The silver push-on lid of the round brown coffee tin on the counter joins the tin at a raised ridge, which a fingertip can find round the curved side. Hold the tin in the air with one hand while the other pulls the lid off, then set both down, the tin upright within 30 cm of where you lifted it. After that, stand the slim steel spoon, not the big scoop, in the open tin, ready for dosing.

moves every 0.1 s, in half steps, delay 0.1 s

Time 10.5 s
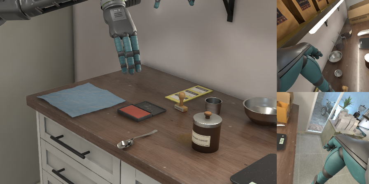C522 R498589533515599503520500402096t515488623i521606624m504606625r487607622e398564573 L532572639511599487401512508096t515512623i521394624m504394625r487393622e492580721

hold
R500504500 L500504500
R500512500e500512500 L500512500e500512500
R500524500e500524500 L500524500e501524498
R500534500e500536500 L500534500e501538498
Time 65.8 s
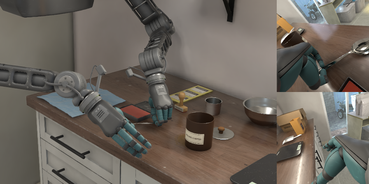C522 R503638523570568524531502405096t515487623i522606624m504606625r488607622e374598559 L520668603500600500465500594000t518467606i520447608m507456569r490459561e527612715

L496488500503498490500
L490478502507496483500
L488466501510496473500
L487452500511494467500
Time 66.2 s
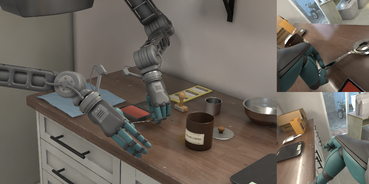C522 R503638523570568524531502405096t515487623i522606624m504606625r488607622e374598559 L519664603512599505463500593000t518467606i520447608m507456569r490459561e525613713

L488444498513492464500
L490436493514492465500e498502444
L493430487514492465500e501496435
L496428486513494466500
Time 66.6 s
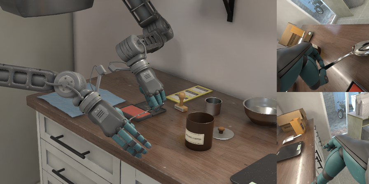C522 R503638523570568524531502405096t515487623i522606624m504606625r488607622e374598559 L518652602533593513459501591000t518467606i520447608m507456569r490459561e524614706

L496432486512494470500
L498450490510496478500
L499468493507496488500
L498486499503498495500
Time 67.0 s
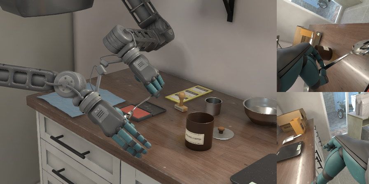C522 R503638523570568524531502405096t515487623i522606624m504606625r488607622e374598559 L519639600550584522456503590000t518467606i520447608m507456569r490459561e524613692

hold
L500500500
hold
hold
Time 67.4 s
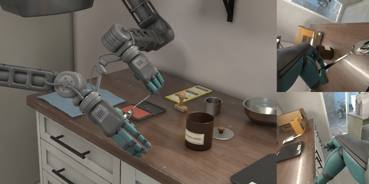C522 R503638523570568524531502405096t515487623i522606624m504606625r488607622e374598559 L518639600551583522455503589000t518467606i520447608m507456569r490459561e524613692

hold
L506490497501500498500
L514478494502500496500
L526458489503500495500
L536440488504498493500
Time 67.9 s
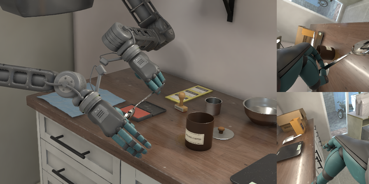C522 R503638523570568524531502405096t515487623i522606624m504606625r488607622e374598559 L520636599552582523456503589000t518467606i520447608m507456569r490459561e525611690

L548424483503498490500
L554418479503498490500e530462469
L562420477504498488500
L568424475504498488500
